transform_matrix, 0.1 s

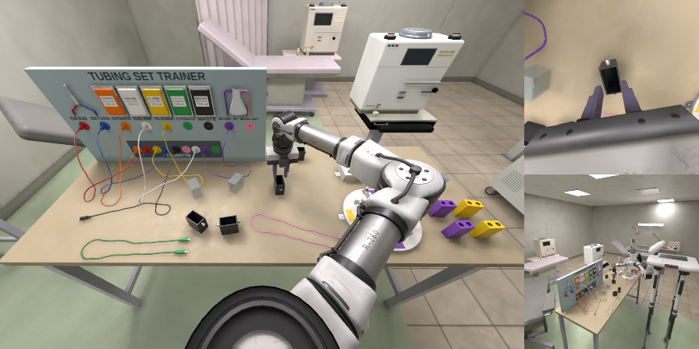R 784 -71 96, 0 0 -100, 11 -99 0, 33. Base. Head 0 45. Camera 251 0 628, 71 0 -71, 0 -100 0
matrix: 0.994 0.108 0.001 0.784 0.108 -0.994 -0.004 -0.071 0.001 0.004 -1.000 0.096; gripper: 0.033
base: 0.000 0.000 0.000
head: 0.001 0.786

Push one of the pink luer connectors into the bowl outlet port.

matrix: 0.994 0.108 0.002 0.785 0.108 -0.994 -0.004 -0.071 0.001 0.004 -1.000 0.096; gripper: 0.072
head: 0.003 0.786
